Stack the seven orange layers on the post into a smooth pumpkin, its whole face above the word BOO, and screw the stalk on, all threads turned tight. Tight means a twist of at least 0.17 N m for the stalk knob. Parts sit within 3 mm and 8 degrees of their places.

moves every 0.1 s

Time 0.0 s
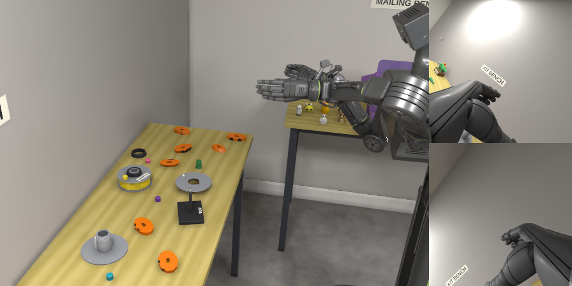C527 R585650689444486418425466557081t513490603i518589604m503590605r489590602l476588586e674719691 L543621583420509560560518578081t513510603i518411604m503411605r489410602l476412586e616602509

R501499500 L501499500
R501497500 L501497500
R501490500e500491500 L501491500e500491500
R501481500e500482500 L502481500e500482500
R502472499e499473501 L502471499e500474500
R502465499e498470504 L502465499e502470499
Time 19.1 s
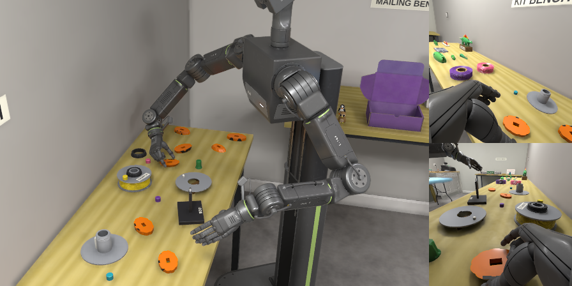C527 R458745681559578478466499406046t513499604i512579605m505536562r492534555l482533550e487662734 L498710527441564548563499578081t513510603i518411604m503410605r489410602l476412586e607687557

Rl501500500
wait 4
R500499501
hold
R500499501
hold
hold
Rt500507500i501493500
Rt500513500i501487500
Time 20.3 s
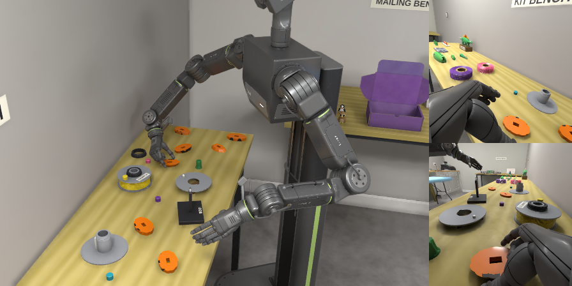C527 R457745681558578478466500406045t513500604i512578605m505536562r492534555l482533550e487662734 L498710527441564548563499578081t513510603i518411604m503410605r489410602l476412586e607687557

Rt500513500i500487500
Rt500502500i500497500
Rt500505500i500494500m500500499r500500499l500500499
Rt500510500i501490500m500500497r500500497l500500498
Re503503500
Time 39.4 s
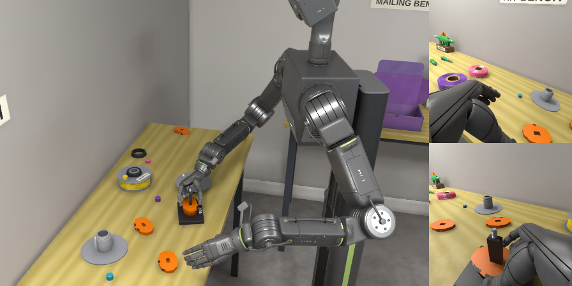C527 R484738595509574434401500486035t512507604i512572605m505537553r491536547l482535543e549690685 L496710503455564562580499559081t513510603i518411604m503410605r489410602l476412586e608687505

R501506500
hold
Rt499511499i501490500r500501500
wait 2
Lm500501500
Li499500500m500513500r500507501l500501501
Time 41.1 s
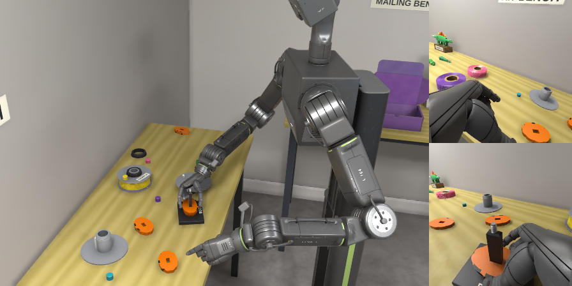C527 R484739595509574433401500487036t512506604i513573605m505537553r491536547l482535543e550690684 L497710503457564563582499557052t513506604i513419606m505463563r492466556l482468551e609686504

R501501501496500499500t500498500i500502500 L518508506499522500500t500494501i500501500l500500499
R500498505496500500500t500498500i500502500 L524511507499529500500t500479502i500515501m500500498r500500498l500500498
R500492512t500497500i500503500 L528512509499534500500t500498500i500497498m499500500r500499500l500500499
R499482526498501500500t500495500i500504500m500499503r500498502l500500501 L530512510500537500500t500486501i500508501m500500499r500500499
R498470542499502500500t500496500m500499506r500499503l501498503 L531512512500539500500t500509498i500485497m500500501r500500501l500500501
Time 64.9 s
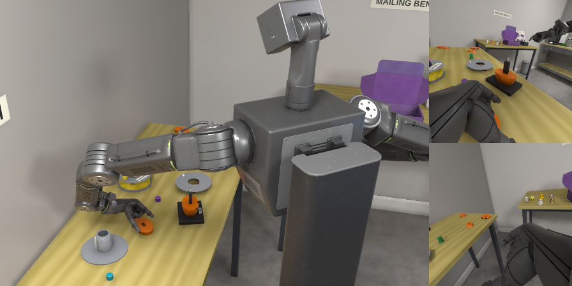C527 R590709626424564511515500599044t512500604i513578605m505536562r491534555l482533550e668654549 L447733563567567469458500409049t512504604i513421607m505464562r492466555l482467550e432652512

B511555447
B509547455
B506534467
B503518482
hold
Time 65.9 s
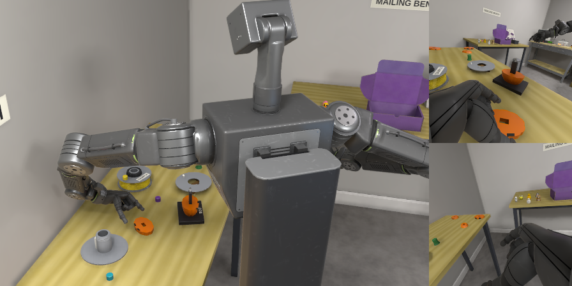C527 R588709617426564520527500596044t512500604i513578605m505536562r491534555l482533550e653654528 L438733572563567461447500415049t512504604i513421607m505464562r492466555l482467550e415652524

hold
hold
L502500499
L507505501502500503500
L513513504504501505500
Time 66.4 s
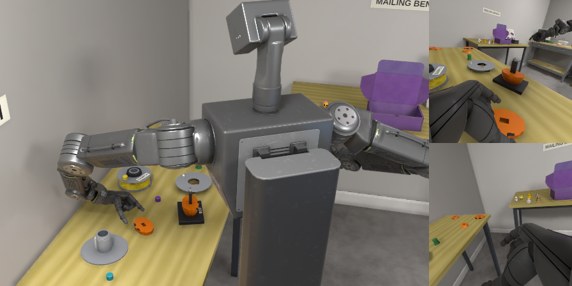C527 R588709617426564520527500596044t512500604i513578605m505536562r491534555l482533550e653654527 L439734572562568461447500415049t512504604i513421607m505464562r492466555l482467550e415652524

L519522506505501508500
L522527507506501508500
L518527505505500507500
L511524502503500504500
L505516500
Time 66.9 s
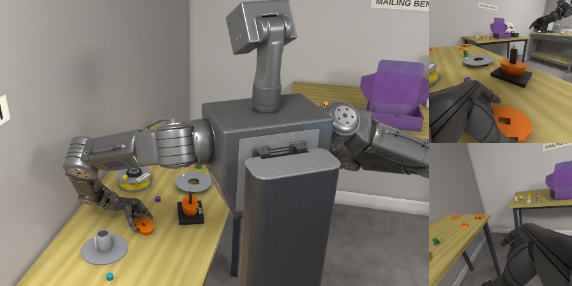C527 R588709617426564520527500596044t512500604i513578605m505536562r491534555l482533550e653654528 L445744575556575465447500415049t512504604i513421607m505464562r492466555l482467550e417655526

hold
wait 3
Lt500497500
Lt500491500i500502499
Lt500488500i500505499
Lt500489500
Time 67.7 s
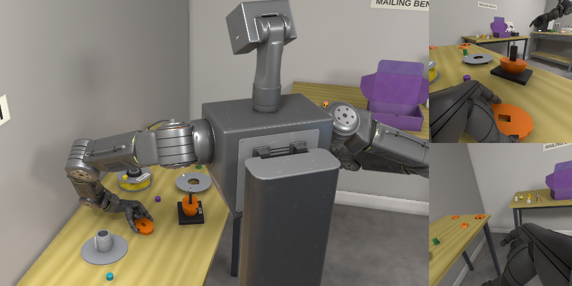C527 R588709617426564520527500596044t512500604i513578605m505536562r491534555l482533550e653654528 L445745575555576465447500415041t512497604i513424607m505464562r492466555l482467550e418657527

Lt500501500i500501498
Lt500497500i500495500l500500499
Lt500493500i500501502m500500498r500500498l500500498
Lt500486499i500507501m500500497l501500498
Li500510500r500500498l501500498
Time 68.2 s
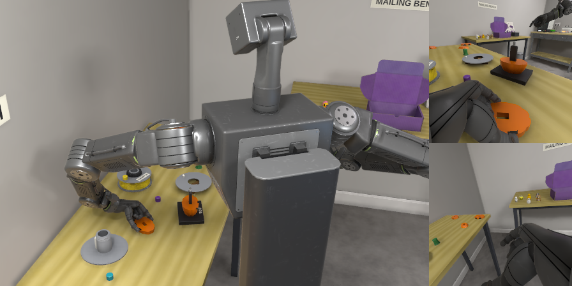C527 R588709617426564520527500596044t512500604i513578605m505536562r491534555l482533550e653654528 L445745575555576465447500415037t513492604i513422607m505464561r492466554l482467549e418657527

Lm500500497r500500498l501500498
L500498499m500500497r500500498
L500490499r500500498l500500498
L500481500500499500500t501491500i501509501m500500497r499500498l500500498
L501473503500491500500
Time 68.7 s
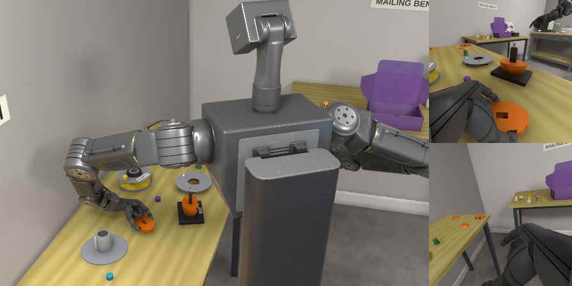C527 R588709617426564520527500596044t512500604i513578605m505536562r491534555l482533550e653654528 L445743575555576465447500415035t512491604i512422606m505463557r492466551l483467546e417655526

L503469506500481500500m500500498r500500498l500500498
L505471510500472500500m500500498r500499498
L507474512500466500500
L507477513500463499500
L508479514501462499500m500499499r500499498l500499499
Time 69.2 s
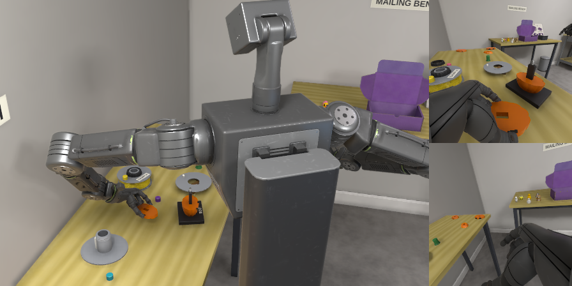C527 R588709616426564520527500596044t512500604i513578605m505536562r491534555l482533550e653654527 L447733580564576486478500402035t513491605i513422606m505463554r492465549l482467544e410646515

L508480514501462499500
L509480514500462500500
L509480513500462500500
L509480512499462500500
L508480512499461500500
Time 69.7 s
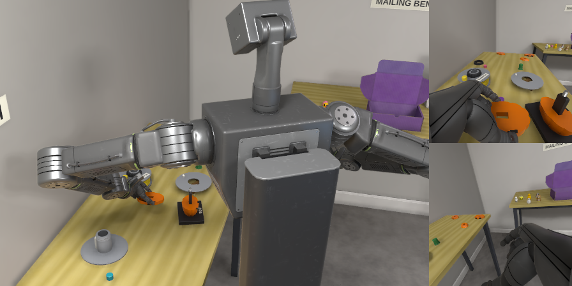C527 R588709617426564520527500596044t512500604i513578605m505536562r491534555l482533550e653654528 L451726587563575519528500404036t513491605i513422606m505462553r492464547l482466543e408650500

L507480513500461500500
L507480514501460500500
L507479515501461500500e515532502
L508480515501462500500e517532512
L509481514501464500500e519531520
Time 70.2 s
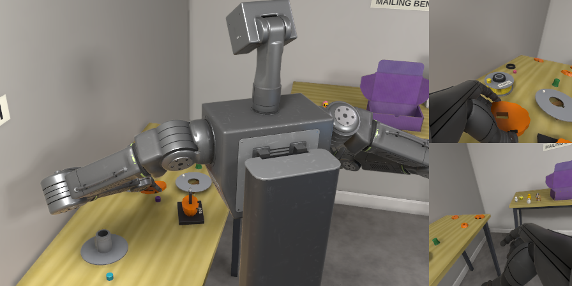C527 R588709617426564520527500596044t512500604i513578605m505536562r491534555l482533550e653654528 L453718593546576546572499430036t513491605i513422606m505462553r492464547l482466543e413663495

L508485511501470500500
L507488508501477500500
L505492505501486500500
hold
hold
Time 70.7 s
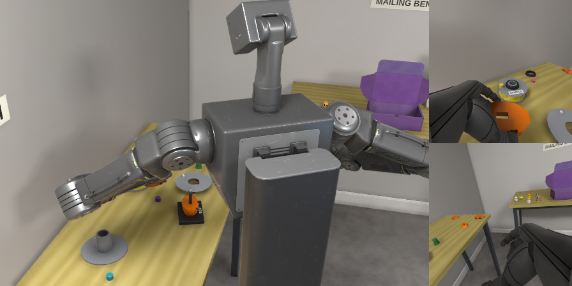C527 R588709617426564520527500596044t512500604i513578605m505536562r491534555l482533550e653654528 L455714597530575558589500454036t513491605i513422606m505462553r492464547l482466543e418671501

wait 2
L500500499
hold
B500497503
B501491509
B503483516
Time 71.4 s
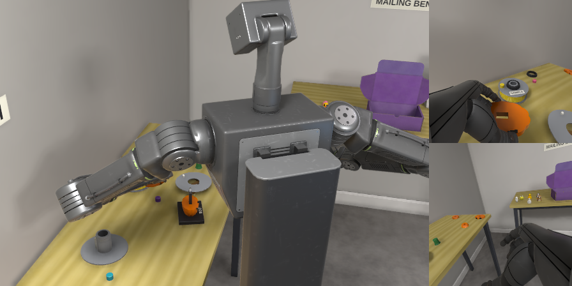C527 R587709617426564520526500597044t512500604i513578605m505536562r491534555l482533550e654654529 L455714597529575559590500456036t513491605i513422606m505462553r492464547l482466543e419671501

B504476522
B505470528
B506464535
B508458541
B509453546
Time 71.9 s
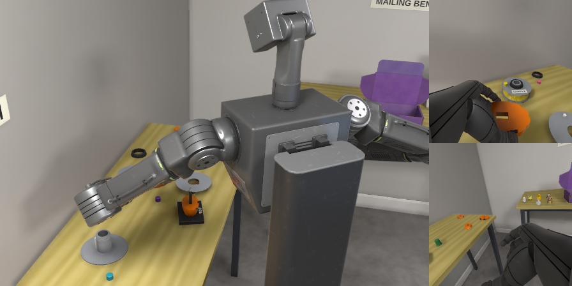C527 R588709630424564512515500599044t512500604i513578605m505536562r491534555l482533550e664654550 L459714596523575562594500466036t513491605i513422606m505462553r492464547l482466543e434671496

B510448550
B511443555
B512439559
B513436562
B513434564
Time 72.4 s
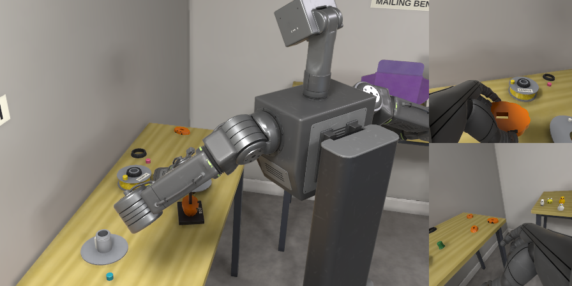C527 R586709654423564496495500600044t512500604i513578605m505536562r491534555l482533550e676654590 L466714594510575565599500485036t513491605i513422606m505462553r492464547l482466543e461671492

B514432566
B514430568
B515429569
B515429569
B515430568
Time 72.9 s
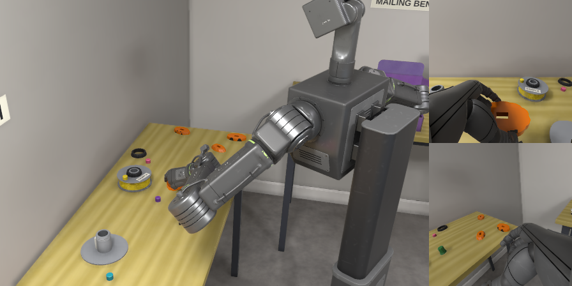C527 R576709681427564478471500596044t512500604i513578605m505536562r491534555l482533550e679654641 L474714594494575566600500510036t513491605i513422606m505462553r492464547l482466543e494671493

B514432567
B513434565
B513436562
B512439558
B511443555
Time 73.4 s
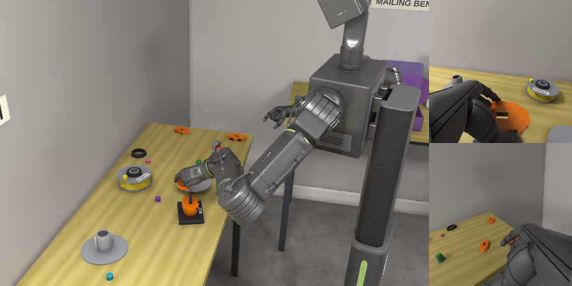C527 R561709704434564462450500587044t512500604i513578605m505536562r491534555l482533550e670654688 L482714596479575562595500532036t513491605i513422606m505462553r492464547l482466543e524671502

B510448551
B509453546
B507458540
B506464534
B505470529
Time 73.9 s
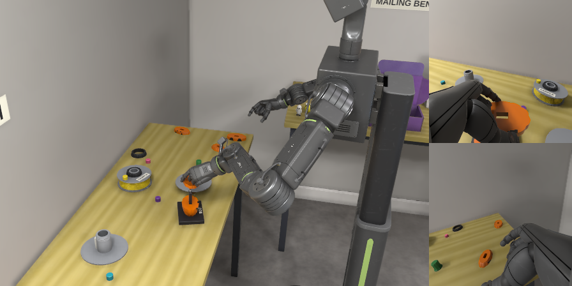C527 R548709718440564452437500578044t512500604i513578605m505536562r491534555l482533550e659654719 L487714599469575558589500546036t513491605i513422606m505462553r492464547l482466543e543671512

B504477523
B503483516
B501490509
hold
hold
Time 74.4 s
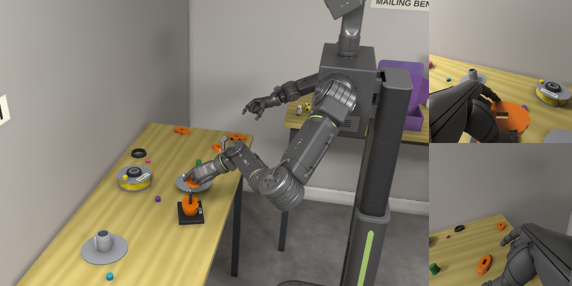C527 R543709722443564449433501574044t512500604i513578605m505536562r491534555l482533550e654654729 L488714600466575556586500551036t513491605i513422606m505462553r492464547l482466543e549671516

hold
hold
hold
L496499495500502499500
L492500489499504498500
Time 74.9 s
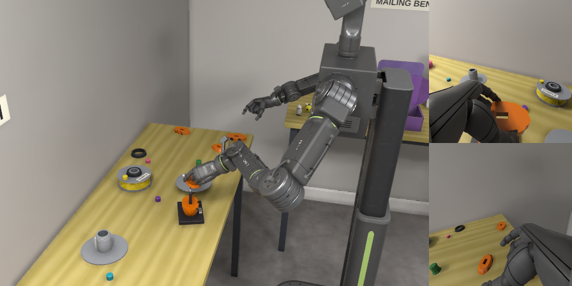C527 R543709721443564449433500575044t512500604i513578605m505536562r491534555l482533550e654654728 L488714599467575557586500551036t513491605i513422606m505462553r492464547l482466543e549671516

L490504486499505497500
L491508487499505498500
L495508491
L498505495500502499500
hold
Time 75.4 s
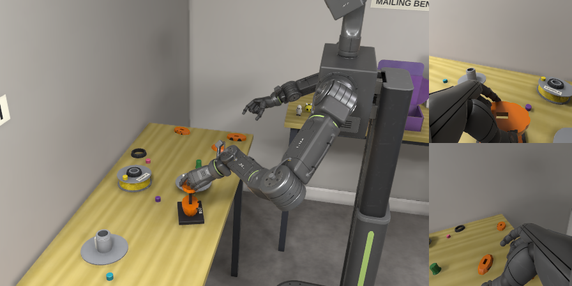C527 R543709721443564449433500575044t512500604i513578605m505536562r491534555l482533550e654654728 L485716595472577558589498546036t513491605i513422606m505462553r492464547l482466543e549668513

hold
hold
hold
L500505498
L500511498
L501515498
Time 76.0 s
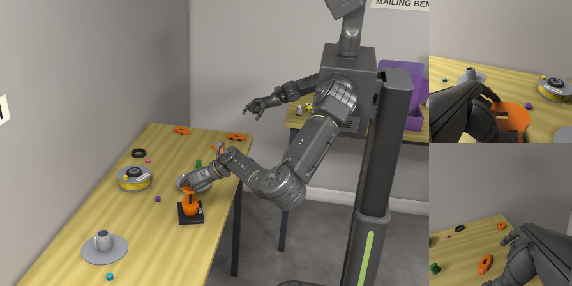C527 R543709721443564449433500575044t512500604i513578605m505536562r491534555l482533550e654654728 L485718595473577558589498546036t513491605i513422606m505462553r492464547l482466543e550668513

L501517499
L501518499
L501520499
L501525499
L501530499e503512509
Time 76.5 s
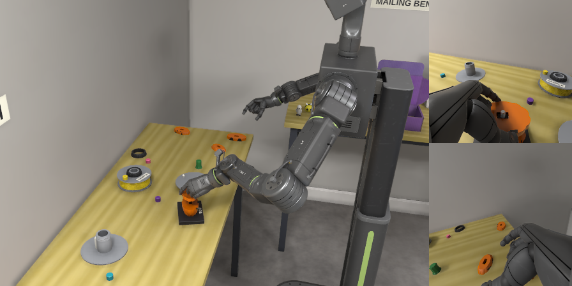C527 R544709721443564449433500575044t512500604i513578605m505536562r491534555l482533550e654654728 L485725595473577558589498546036t513491605i513423606m505462553r492464547l482466543e551672515

L501529499e502511508
L501522499
L501513500
hold
hold
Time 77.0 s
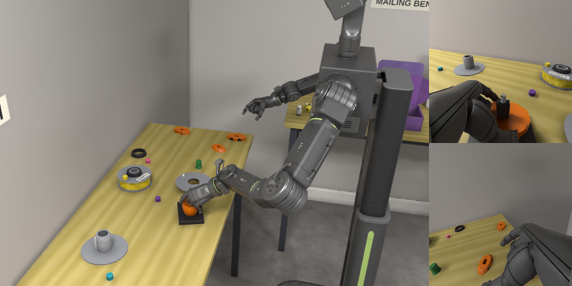C527 R543709721443564449433500575044t512500604i513578605m505536562r491534555l482533550e654654728 L485733595473577558589497546036t513491605i513423606m505462553r492464547l482466543e552675517

hold
R500505503500504500500t501498500i500503500 L500500499501500501500t500493499i500507500l500499500
R499511508500510500500t501497500 L500500499502500502500t500498500i500502500
R497521516501519500500t500497500 L501500499503500502500t500501500i500499500l500501500
R495530521501527499500 L501499498504500502500t500501500i500498500l500501500
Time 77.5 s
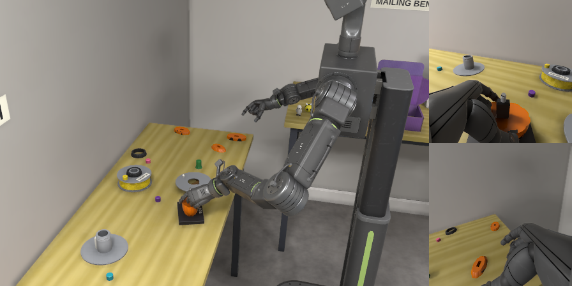C527 R543713725437564456443500582048t513497604i513581605m505536562r491534555l482533550e655660725 L485733595471575559589498545038t513492605i513421606m505462553r492464547l482466543e552675517

R492538525501533499500 L503494494t500502500i500498500
R490542527501536499500 L505487488t500502500i500498500
R490544527500537499500e466576426 L509477476502501501500t500507500i500495499m500500501r500501501l501500501
R490542526500536499500e457564429 L513470463502502501500t500510500m500501505r500502503l500500503
R492536521500531499500e457548440 L517467450503504502500i500498500m500500505r500501505
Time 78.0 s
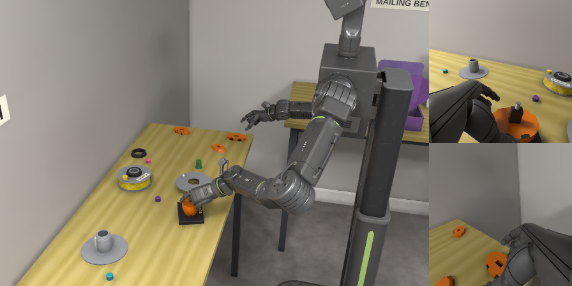C527 R538729737425565488485500599049t512497604i513581605m505536562r491534555l482533550e648689700 L488727587471573562589498545048t513501605i513416605m505463556r492466549l482466545e555670511

R494527515500524499500 L519466440504505503500m500500505l500501505
R497517509500515499500 L520467435505506504500i500502500m500500505r500500502
L520469436506507504500r500500502l501501503
L516476451
L512484468503505501500m500500501r500500502
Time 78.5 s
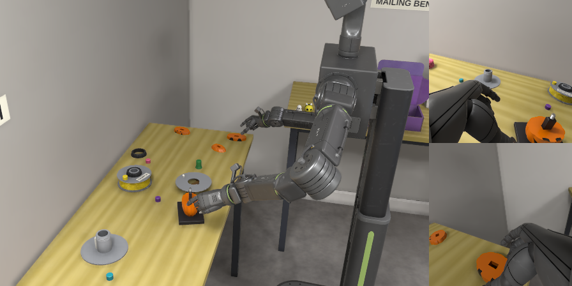C527 R537734740425566501502501600049t512497604i513581605m505536562r491534555l482533550e639698688 L495715564472568568592500538050t513503605i513418605m505463562r492466553l482468549e564646495

L507490481r500500502l500500501
L505493485501502500500e507483494
L504494488e508489495
L505495490502501500500r500500501e511494495
L504494490502501501500e514498495
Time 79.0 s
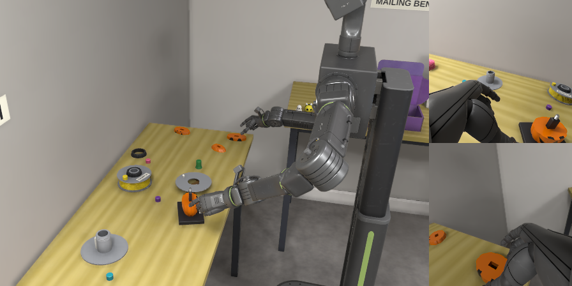C527 R537734740425566501502500600049t512497604i513581605m505536562r491534555l482533550e639698688 L497712559474566570593499536050t513503605i513418605m505463562r492466555l482468550e567638492

L504494489e516500495
L504495487501501501500e518499494
L505494486e521500494
L505492482501502501500e531507494
L506491481
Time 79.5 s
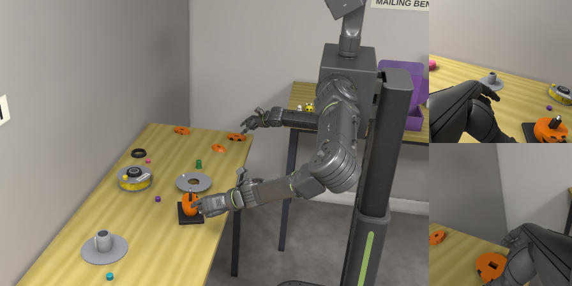C527 R537735740425566501502500600049t512497604i513581605m505536562r491534555l482533550e639698688 L498710554475565572594499534050t513503605i513418605m505463562r492466555l482468550e574638490

L505492484
hold
L502497496500500501500
hold
hold
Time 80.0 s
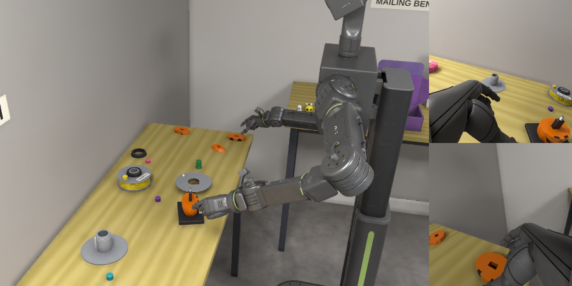C527 R537734740425566501502500600049t512497604i513581605m505536562r491534555l482533550e639698688 L499709551475565572594500533050t513503605i513418605m505463562r492466555l482468550e581640489

hold
R496505504500500497500
R491512508500500493500
R486520512500500490500
R485526513500501489500
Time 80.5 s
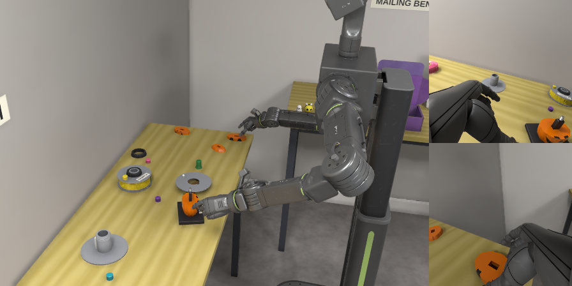C527 R534739742430571501502500600049t512497604i513581605m505536562r491534555l482533550e635699690 L499709551475565572594500533050t513503605i513418605m505463562r492466555l482468550e581640489

R488526510
R494523505499500495500
R498515502
hold
R501502500500500500500
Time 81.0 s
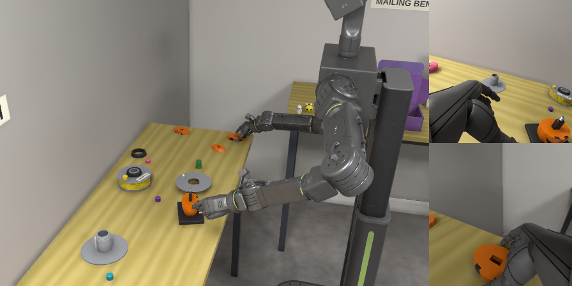C527 R531746744434575501502500600049t512497604i513581605m505536562r491534555l482533550e628700691 L499709551475565572594500533050t513503605i513418605m505463562r492466555l482468550e581640489

hold
R501500500
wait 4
R502500501
hold
hold
R501499501
hold
hold
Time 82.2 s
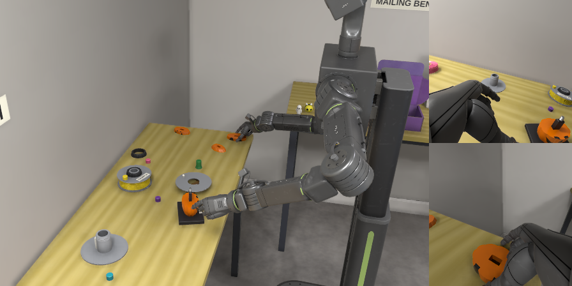C527 R532746744434575501502500600049t512497604i513581605m505536562r491534555l482533550e628700691 L499709551475565572594500533050t513503605i513418605m505463562r492466555l482468550e581640489

Rt500507500i500494500
Rt500512500i500489500
Rt500513500i500488500
Rt500503500i500498500
Rt500506500i500494500m500500499r500500499l501500499
Rt501510500i501490500m500500497r500500497l501500498
R501495500
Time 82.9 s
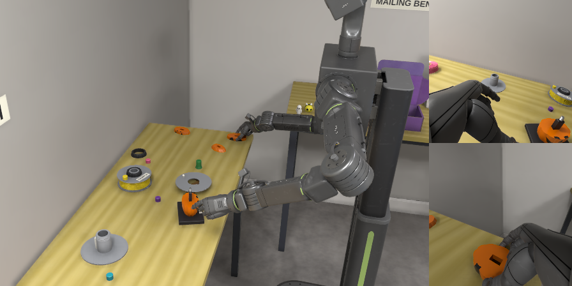C527 R531746744434575501502500600036t512506604i513573605m505536561r491534554l482533549e628700691 L499709551475565572594500533050t513503605i513418605m505463562r492466555l482468550e581640489

R501486500t501511500i501489500m500500497l501500498
R499476491500496500500m500500497r500500498l500500498e511494509
R494470474500488500500r500500498e518491514
R489469454500478500500m500500497r500500498l500500498e522487519
R485471438500471500500e522485522
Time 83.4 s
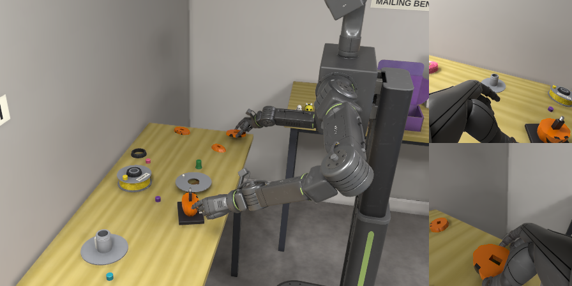C527 R530738738434575495493500600035t513506605i513572606m505536556r492534551l482533546e633697694 L499709551475565572594500533050t513503605i513418605m505463562r492466555l482468550e581640489

R483474428500466500500m500500498r500500498l500501498e518483526
R482477423499464500500e511482530
R481478421499463500500m500501498r500501498e502482533
R480478421499462500500e493482535
R480477420499462500500e484482536
